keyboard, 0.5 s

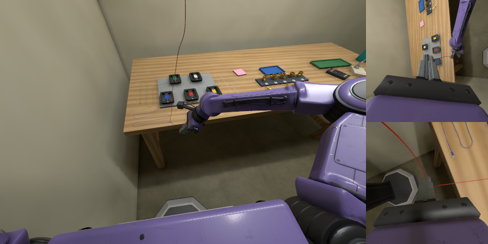R 0 495 329, -49 87 2, 3 0 100, 0. L -9 -65 276, 40 69 60, -12 69 -71, 3. Camera 537, 0 79 61, 100 0 0

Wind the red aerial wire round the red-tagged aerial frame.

L> x3
